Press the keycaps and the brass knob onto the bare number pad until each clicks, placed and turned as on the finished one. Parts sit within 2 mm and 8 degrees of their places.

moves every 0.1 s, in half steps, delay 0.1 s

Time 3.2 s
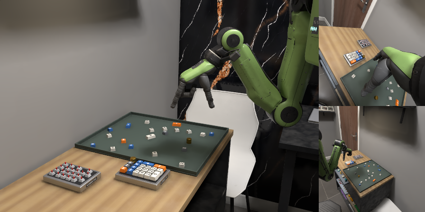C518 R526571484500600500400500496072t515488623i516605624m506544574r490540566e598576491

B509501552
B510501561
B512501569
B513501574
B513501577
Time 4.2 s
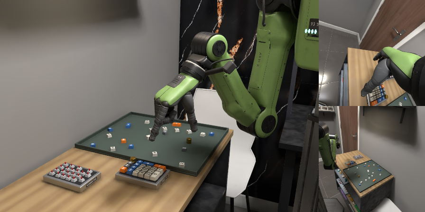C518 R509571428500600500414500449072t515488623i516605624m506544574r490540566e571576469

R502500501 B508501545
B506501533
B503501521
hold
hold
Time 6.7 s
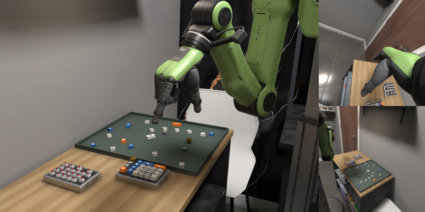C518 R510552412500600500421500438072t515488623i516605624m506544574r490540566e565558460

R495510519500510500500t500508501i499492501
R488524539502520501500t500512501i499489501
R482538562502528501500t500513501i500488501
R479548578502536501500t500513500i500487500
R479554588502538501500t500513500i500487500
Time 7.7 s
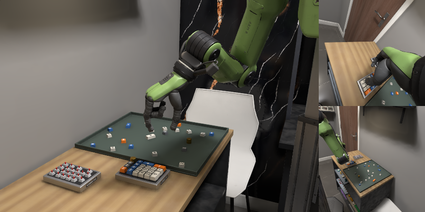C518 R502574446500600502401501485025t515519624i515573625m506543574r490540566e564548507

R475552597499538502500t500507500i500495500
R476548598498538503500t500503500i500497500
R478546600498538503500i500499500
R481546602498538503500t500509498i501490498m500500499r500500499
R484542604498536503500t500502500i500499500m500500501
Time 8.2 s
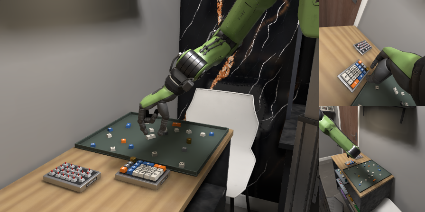C518 R496588473500600501402500519015t515526624i515567625m506543574r490540566e558528530

R488538605499534504500t501510498i501490498m500500499r500500499
R492536608499534504500t500497501i499504501m500500501r500500501
R493534609499532504500r500500501
R493530609499532504500
R493528609498532506500
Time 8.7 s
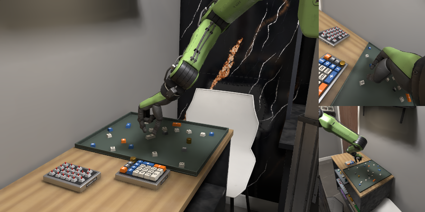C518 R493598501497600499412497548011t515529624i515565625m506543575r490540566e551510541

R495528610495534506500
R496530609493536509500
R501534600490536510500
R505538588488534509500
R509532566488528506500
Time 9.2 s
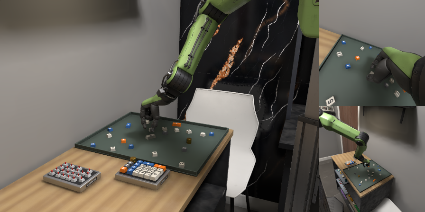C518 R492606529489599494432497573012t515528624i515566625m506543575r490540566e549502543

R508524542491520505500
R505514519495512503500
R501504506499504502500
hold
hold
R503508500
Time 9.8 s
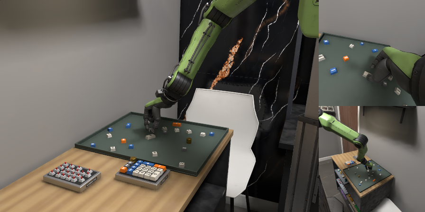C518 R493611537485598490442499581012t515528624i515566625m506543575r490540566e553505543

R503516500501502498500
R503520500
R501520498
R498518499
R500514500500500500500
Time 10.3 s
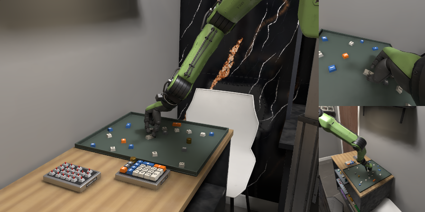C518 R494615537486598490443499582012t515528624i515566625m506543575r490540566e556510542

R500506500
R501502498500500500500
hold
hold
Rt500505500i500496500
Rt500506500i500495500
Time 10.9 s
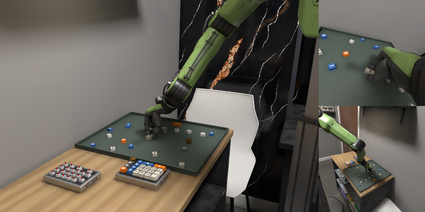C518 R494617537486599490443500582012t515528624i515566625m506543575r490540566e557513541

Rt500506500i500495500
Rt500505500i501494500
Rt500505500i501494500
Rt500503499i501496499m500500499r500500499
R500500500t501506498i501494498m500500497r500500497
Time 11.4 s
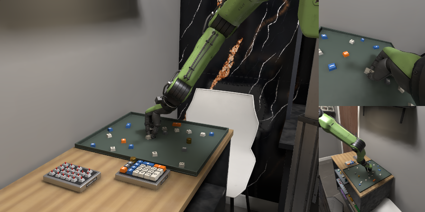C518 R493617537486599490443500582004t515534625i516560626m506543575r490540566e557513541

hold
Rt501509498i501492498m500500497r500500497
Rm500500497r500500497
hold
Rt500508498m500500497r500501497
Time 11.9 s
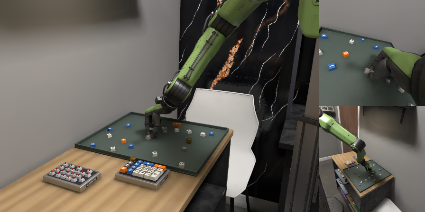C518 R493617537486599490443500582003t515534625i516560626m506544571r490540562e557513541

hold
Rm500500497
hold
hold
R500492500
R500484500
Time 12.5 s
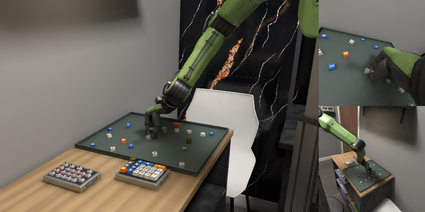C518 R493617537486599490443500582003t515534625i516560626m506544567r490541560e557513541

R500478500502500501500
R498476496
R484470478503494502500
R466464456506488502500
R453466430506482502500
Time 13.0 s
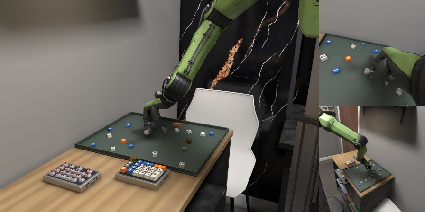C518 R491610534484598492440497580003t515534625i516560626m506544567r490541560e553507543

R447474412505482504500
R444486403500484503500
R445494401498484503500t502508498r500501499
R445494401496484502500
R445492401497484500500
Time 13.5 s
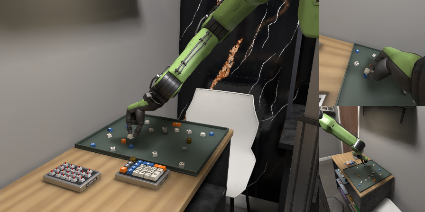C518 R477605510483598491429494570003t515534625i516560626m506544567r490542559e551516537

R445490401499486502500
R444484403499486502500
R445480401498484499500
R447480402498484499500
R449480404498484499500
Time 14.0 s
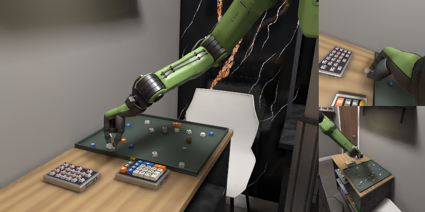C518 R463602484485598488420495559003t516534625i516560626m506544567r490542559e548534521

R450478402497484498500
R450478402497484498500
R450476405497486498500
R459480422498488496500
R472484442500490497500
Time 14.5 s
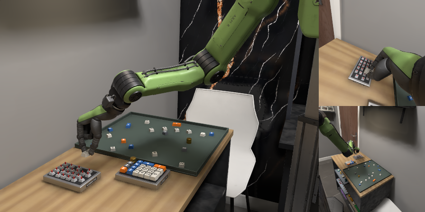C518 R450596458490598484412499548003t516534625i516560626m506544567r490542559e539544499

R487490472
R496496492
hold
hold
hold
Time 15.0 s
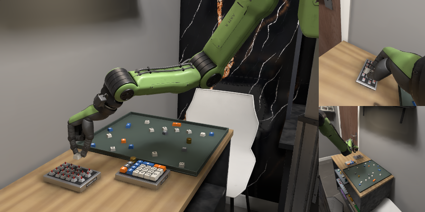C518 R447594453491598483411500545003t516534625i516560626m506544567r490542559e536545492

R501510498e500512500
R500526500e500528500
R500542500e500542500
R500550500e501546498
R501550498e501546498
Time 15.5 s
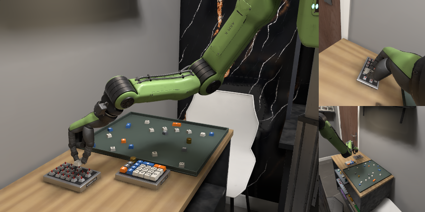C518 R447601453491598483411500545003t516534625i516560626m506544567r490542559e536551492

R501540498e500542500
R501522498e500526500
hold
R500500500500500500500
hold
